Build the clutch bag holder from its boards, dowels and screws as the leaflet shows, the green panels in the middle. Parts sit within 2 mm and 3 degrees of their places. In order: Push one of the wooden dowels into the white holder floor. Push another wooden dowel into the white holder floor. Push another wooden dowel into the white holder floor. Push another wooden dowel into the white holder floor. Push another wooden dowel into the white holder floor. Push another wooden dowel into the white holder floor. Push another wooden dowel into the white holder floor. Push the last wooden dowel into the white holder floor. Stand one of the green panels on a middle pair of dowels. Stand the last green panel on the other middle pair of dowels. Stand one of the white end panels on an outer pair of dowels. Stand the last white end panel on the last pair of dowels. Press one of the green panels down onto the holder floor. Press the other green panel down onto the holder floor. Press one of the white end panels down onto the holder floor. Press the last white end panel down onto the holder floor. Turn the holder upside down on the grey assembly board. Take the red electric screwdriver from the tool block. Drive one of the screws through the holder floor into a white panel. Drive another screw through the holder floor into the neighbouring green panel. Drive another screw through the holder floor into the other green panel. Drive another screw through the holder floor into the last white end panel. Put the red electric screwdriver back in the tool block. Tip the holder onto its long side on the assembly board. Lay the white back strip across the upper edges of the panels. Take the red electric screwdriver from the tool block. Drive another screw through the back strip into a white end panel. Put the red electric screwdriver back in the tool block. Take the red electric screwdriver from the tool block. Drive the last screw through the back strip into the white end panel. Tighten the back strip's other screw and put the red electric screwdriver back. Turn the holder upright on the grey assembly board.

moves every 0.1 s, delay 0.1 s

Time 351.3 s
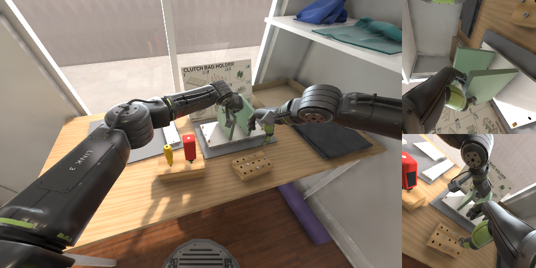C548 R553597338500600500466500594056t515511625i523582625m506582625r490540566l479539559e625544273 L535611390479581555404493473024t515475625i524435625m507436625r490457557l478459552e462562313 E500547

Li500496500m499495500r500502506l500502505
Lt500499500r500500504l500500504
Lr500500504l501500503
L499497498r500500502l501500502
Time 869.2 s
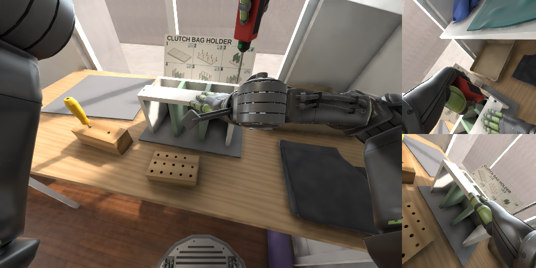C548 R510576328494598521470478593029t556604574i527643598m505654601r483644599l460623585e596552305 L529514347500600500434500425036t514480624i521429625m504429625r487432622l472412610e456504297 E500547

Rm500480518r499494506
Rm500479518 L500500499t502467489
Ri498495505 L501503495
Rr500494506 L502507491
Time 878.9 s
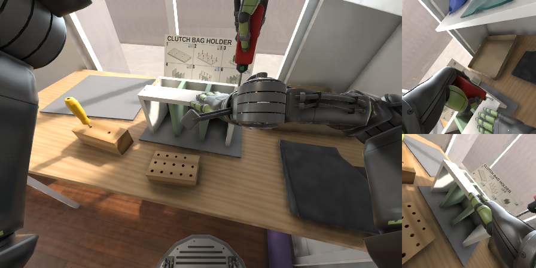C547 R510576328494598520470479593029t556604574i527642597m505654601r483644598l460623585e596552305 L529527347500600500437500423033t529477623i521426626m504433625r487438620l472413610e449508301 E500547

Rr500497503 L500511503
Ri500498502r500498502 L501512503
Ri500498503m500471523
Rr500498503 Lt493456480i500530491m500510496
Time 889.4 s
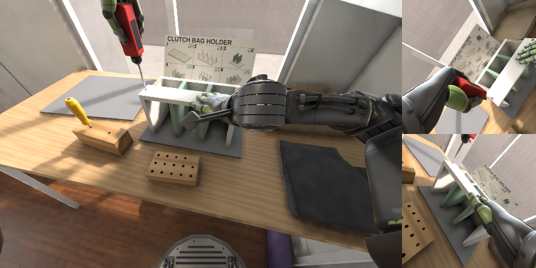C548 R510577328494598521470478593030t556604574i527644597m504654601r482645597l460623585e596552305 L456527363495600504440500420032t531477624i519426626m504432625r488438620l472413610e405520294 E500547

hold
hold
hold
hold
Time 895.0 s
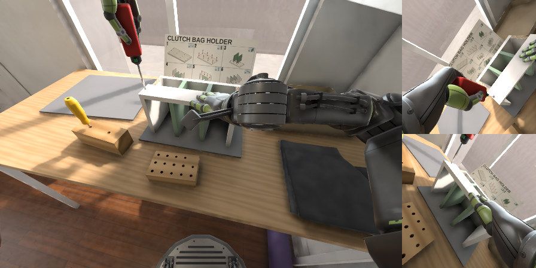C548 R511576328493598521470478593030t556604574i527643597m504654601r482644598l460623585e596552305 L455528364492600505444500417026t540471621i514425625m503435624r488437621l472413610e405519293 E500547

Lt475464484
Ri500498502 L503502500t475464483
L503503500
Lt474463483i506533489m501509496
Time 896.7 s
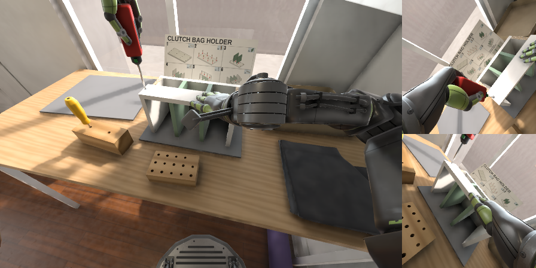C547 R510576328493598520470478593030t556604574i527643598m505654601r483645597l460623585e596552305 L455528364493600506444501417027t538471622i516424626m503435624r488437621l472412610e404519293 E500547

Ri500500499 L502511501
Ri500500498r500498503
Ri500501497 Lt485463482i504532490
Ri500501496r500498502 L502512501
Rm501472522
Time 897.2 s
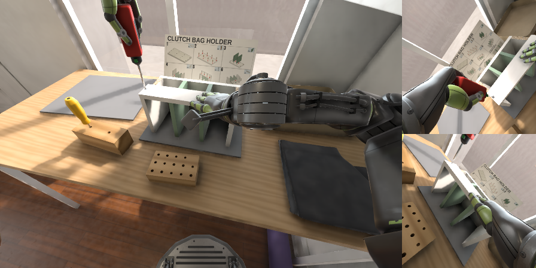C547 R510576328493598520470479593030t556604574i527644597m505654601r482645598l460623585e596552305 L455528364493600506444501417026t539470621i515424626m503435624r488437621l472412610e404519293 E500547

Ri500503494r500498502 L502512501
Ri500500501
Ri500500501
Ri500498504
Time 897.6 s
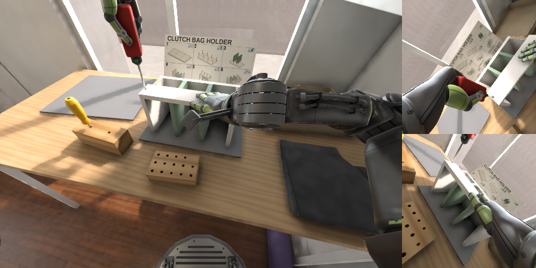C547 R511576328494598520470479593031t556604574i527645594m504654601r482645597l460623585e596552305 L456528363493600506443501418025t540470621i514424625m503435624r488437621l472412610e404520293 E500547

L502510502497501499500t483466485i506530491m501507497
Ri500499502m501472523 L502505501497495499500t483469488i506528493
L502500499497491499500t482471489i506527493m501506498
Rr500498503 L502499499498494499500t483472490i505527493
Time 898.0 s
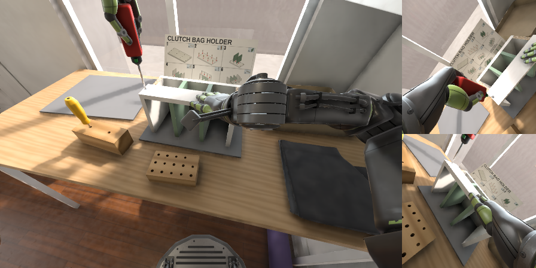C548 R511576328494598521470479593031t556604574i527644596m504655600r482645597l460623585e596552305 L455528363493600504450500413027t538471621i516423626m503434624r488437621l472412610e405518292 E500547

Ri500499501m502472523 Lt484472490i504526494m501507498
L503499500t485472490i504525494
Rr500499501 L502498500t486473490m501506497
L502496500
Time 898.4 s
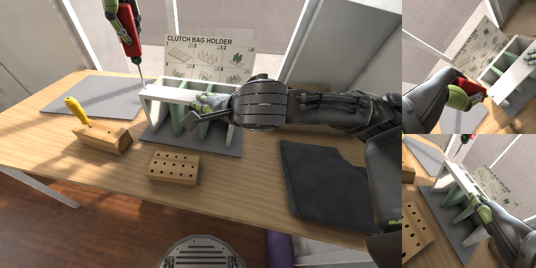C548 R511576328494598521470478593030t556604574i527644596m504654601r482645597l460623585e596552305 L456528363492600504452500412029t537472622i516424626m503433625r488437621l472412610e405518292 E500547

R501513499i500499501 L502494499t486474491m501506498
R501505499i500498501r500498502 L503491499
R501496499m502472523 L503488499t487474491i504524495
R501488498 L502485498
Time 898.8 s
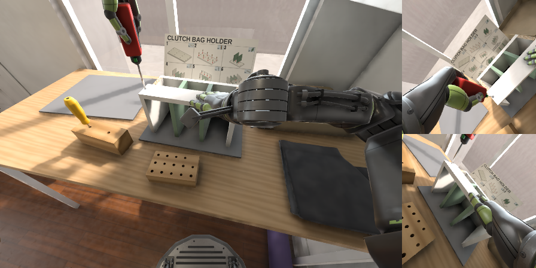C548 R511575328494598519470480593028t556604574i527642597m504651604r482644599l460623585e596551304 L456527363492600503452499412029t537473622i516424626m503433625r488437621l472412610e406518292 E500547

R501483496i500501500m502475518r500501499 L502482497
R500481496m501478514 L502486497t494471490i502523495
R500483498m500486508 L499489497499502500500t498470489i501522495
R500489499 L493492495500503500500e498497496
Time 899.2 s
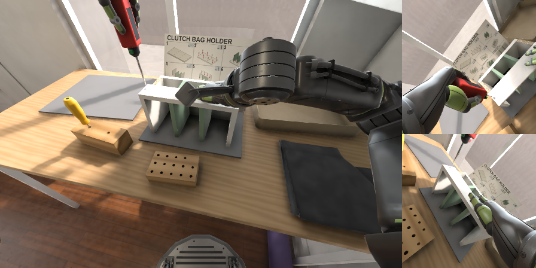C548 R510567327496599513469486594017t556604574i527643597m506628622r482644598l460623585e594546305 L456522362494600503451500413033t530475623i519424626m504431626r488437621l472412610e407515292 E500547

R500495499m499513492e500495499 L486497491501505499500t500470489e488502492
Rm499521486 L476509485501506500500e475512488
Rm499520486 L469520481501507500500t500471489i500523495e466521484
Rm499511491 L467528480500508500500e464525480
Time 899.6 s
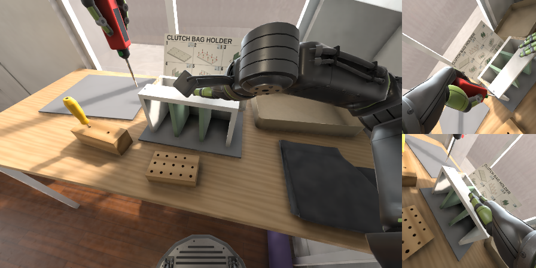C548 R510565327496599512469488594025t556604574i527643597m505645611r482645598l460623585e593543305 L446525357494600505443501418031t534474623i518424626m504432625r488437621l472412610e398520286 E500547

Rm499507493 L467531480500507500500
Rm500504495 L468533480500507500500
Rm500504495 L469533480501507500500
L470532481501507500500
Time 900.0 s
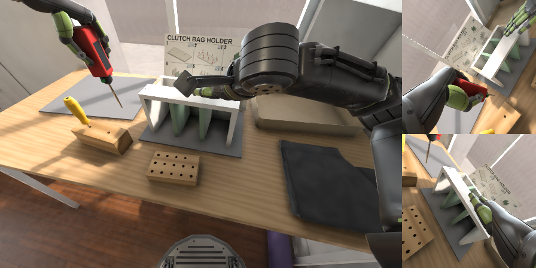C548 R510566327496599511469488594029t556604574i527643597m504652604r482645598l460623585e594543305 L432540349495600507434502425029t537473622i517424626m504433625r488437621l472412610e383532275 E500547

L472530482500507500500
L478524485500506500500t496473491i502521495
L485517489500505500500
L494507494500503500500
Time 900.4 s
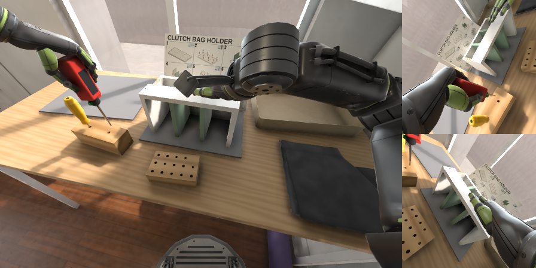C548 R510565327497599511469488594029t556604574i527643597m504653602r482645598l460623585e594543305 L422552343496600508427503431029t538472622i517424626m504433625r488437621l472412610e377541266 E500547

L500500498
hold
L501498499
hold
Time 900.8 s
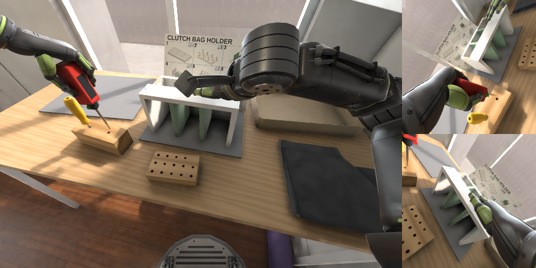C548 R510566327497599511469488594029t556604574i527643597m504653602r482645598l460623585e594543305 L421553343496600508427502432028t538472622i517424626m504433625r488437621l472412610e376541266 E500547

hold
L501497498
L501497497
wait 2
L501498499
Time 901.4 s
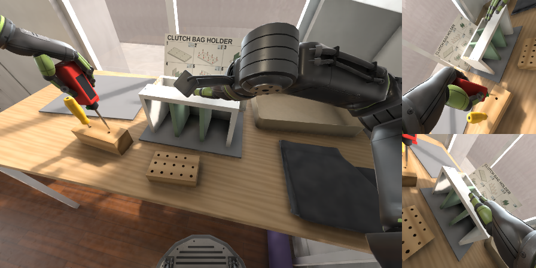C548 R510566327497599511469488594029t556604574i527643597m504653602r482645598l460623585e594543305 L421553342496600508427502432028t538472622i517424626m504433625r488437621l472412610e376541265 E500547

L499503498
L498508497
L499509498
L500508500
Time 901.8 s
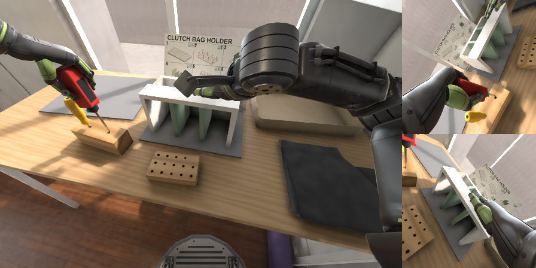C548 R510566327497599511469488594029t556604574i527643597m504653602r482645598l460623585e594543305 L420556342496600508427503432028t538472622i517424626m504433625r488437621l472412610e375543264 E500547

L501507500
L501506499
hold
L500506499
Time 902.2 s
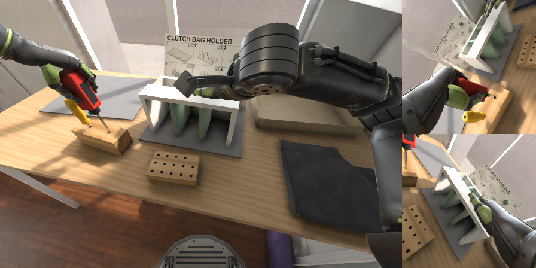C548 R510566327496599512469488594029t556604574i527643597m504653602r482645598l460623585e594543305 L420557342496600509427503432027t540472621i517424626m504434624r488437621l472412610e375544264 E500547

hold
hold
hold
hold
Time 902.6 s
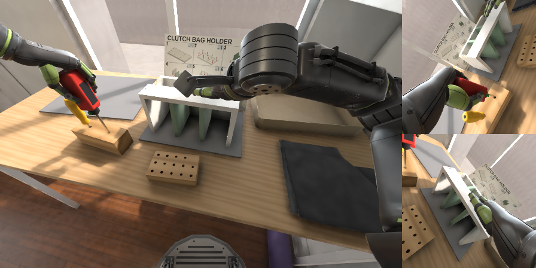C548 R510566327496599511469488594029t556604574i527643597m504653602r482645598l460623585e593543305 L420557342496600509427503432027t540471621i517424626m504434624r488437621l472412610e375544264 E500547

L501506501
L501506502
L500506501
L499506500
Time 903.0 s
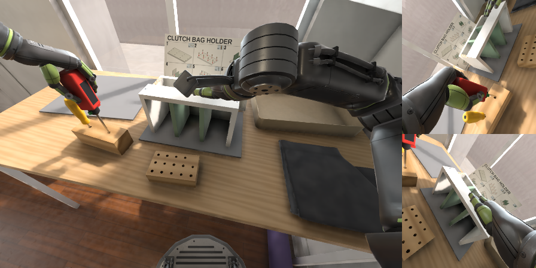C548 R510566327496599511469488594029t556604574i527643597m504653602r482645598l460623585e593543305 L420557343496600509427503432027t540471621i517425626m504434624r488437621l472412610e375544264 E500547

L499506499
L499506498
L500506497
L502505497
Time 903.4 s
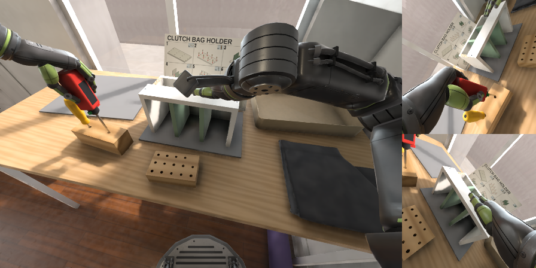C548 R510566327496599511469488594029t556604574i527643597m504653602r482645598l460623585e593543305 L419557342496600509427503432027t540471621i516424626m504434624r488437621l472412610e375544264 E500547

L503505498
L503506499
L502506500
L502506502
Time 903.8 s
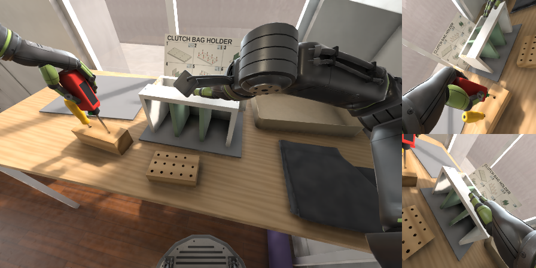C548 R510565327496599511469488594029t556604574i527643597m504653602r482645598l460623585e593543305 L420557342496600509427503432027t540471621i516425626m504434624r488437621l472412610e375544263 E500547

L501505503
L500505502
hold
L500506498
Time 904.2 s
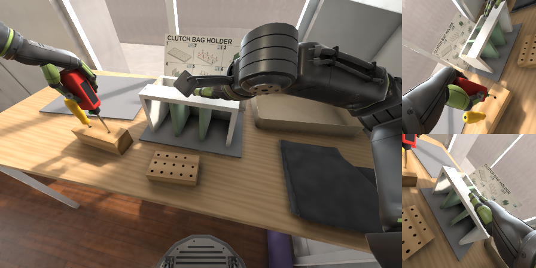C548 R510566327496599511469488594029t556604574i527643597m504653602r482645598l460623585e593543305 L420557343496600509427503432027t540471621i516424626m504434624r488437621l472412610e375543264 E500547

hold
hold
hold
hold
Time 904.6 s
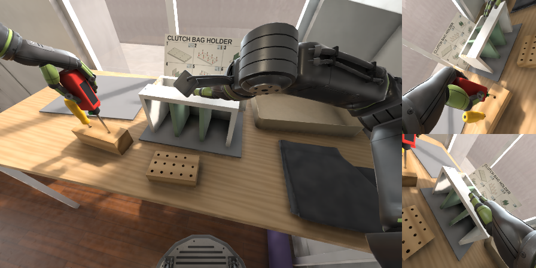C548 R510565327496599511469488594029t556604574i527643597m504653602r482645598l460623585e593543305 L420557342496600509427503432027t540471621i516425626m504434624r488437621l472412610e375544264 E500547

L500501500
L500496500
L501492500e501494500
L502488501
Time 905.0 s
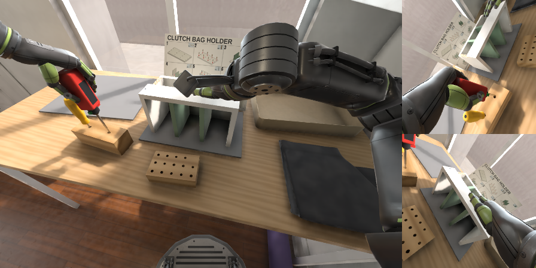C548 R510566327497599511469488594029t556604574i527643597m504653602r482645598l460623585e594543305 L420557342496600508427502432027t540471621i517424626m504434624r488437621l472412610e375543264 E500547

L502486501
L502488502
L502492501
hold
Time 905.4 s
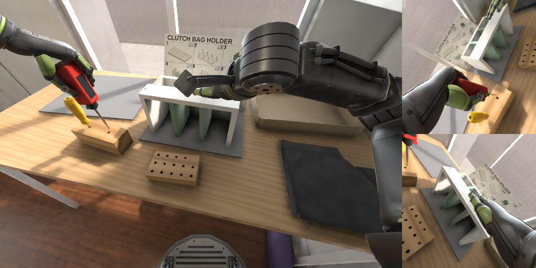C548 R510565327496599511469488594029t556604574i527643597m504653602r482645598l460623585e594543305 L420553343496600508427502432027t540471621i517424626m504434624r488437621l472412610e376541265 E500547

L500497499
hold
L501498498
L502503495
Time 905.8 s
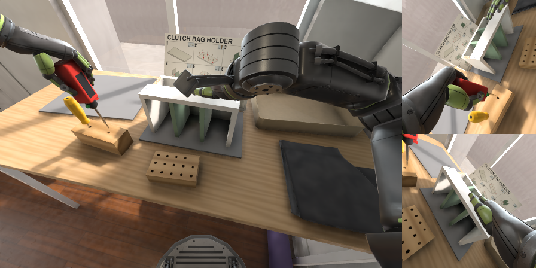C548 R510565327497599511469488594029t556604574i527643597m504653602r482645598l460623585e594543305 L420552343496600508427503432027t540471621i517424626m504434624r488437621l472412610e376540266 E500547

L502508493
L501509495
L501508498
L502508499
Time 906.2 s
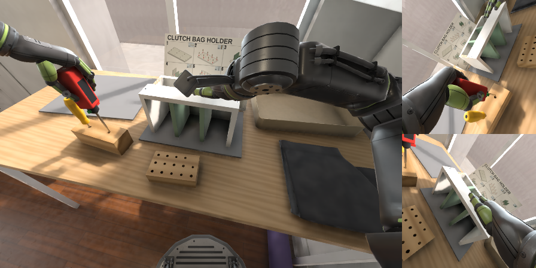C548 R510565327497599511469488594029t556604574i527643597m504653602r482645598l460623585e594543305 L420557342496600508427503432027t540471621i517424626m504434624r488437621l472412610e375543263 E500547

L502506499
L501506499
L500506499
hold
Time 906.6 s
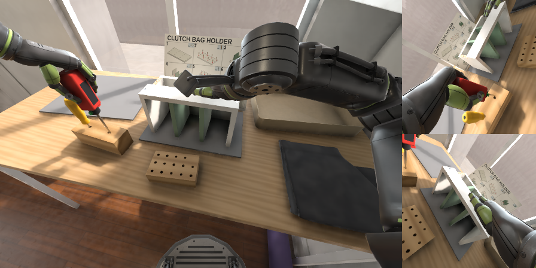C548 R510565327496599511469488594029t556604574i527643597m504653602r482645598l460623585e593543305 L420557342496600509427503432027t540471621i517424626m504434624r488437621l472412610e375543264 E500547

hold
hold
hold
L501506501
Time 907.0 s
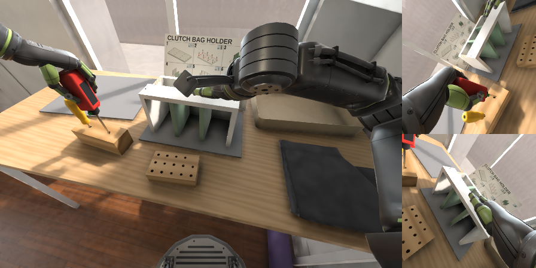C548 R510565327496599511469488594029t556604574i527643597m504653602r482645598l460623585e593543305 L420557342496600508427503432027t540471621i517425626m504435624r488437621l472412610e375543263 E500547

L501506502
hold
L499505501
L499505500t492476492i502521495
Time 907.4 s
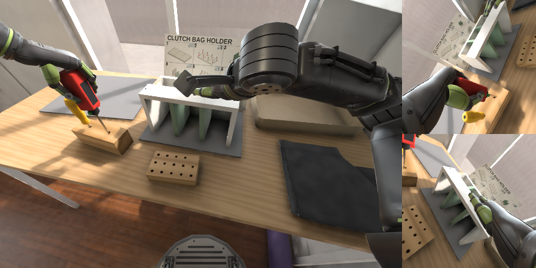C548 R510565327496599511469488594029t556604574i527643597m504653602r482645598l460623585e593543305 L420557342496600508427502432026t541471621i517425626m504435624r488437621l472412610e375543264 E500547

L500506499
L501505498
L502505498
L503505499
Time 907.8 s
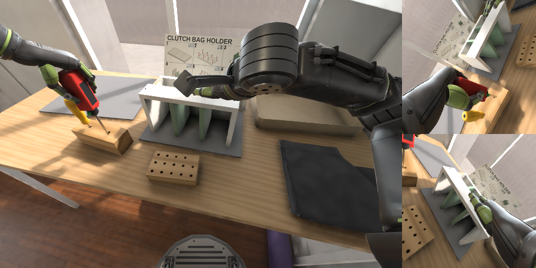C548 R510565327496599511469488594029t556604574i527643597m504653602r482645598l460623585e593543305 L420557342496600508427502432026t541471620i516425626m503435624r488437621l472412610e375543263 E500547

L503505500
L503505501
L503505501
L502505502
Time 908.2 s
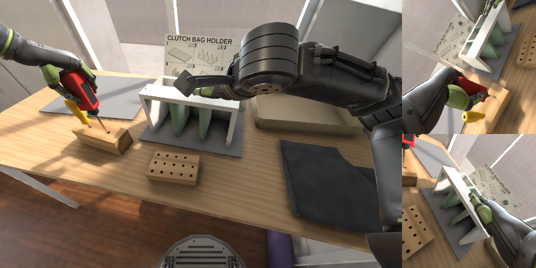C548 R510565327497599511469488594029t556604574i527643597m504653602r482645598l460623585e594543305 L420557342495600508427502432026t541471620i515425625m503435624r488437621l472412610e375543264 E500547

L500505502
L500505500
L500505498
hold
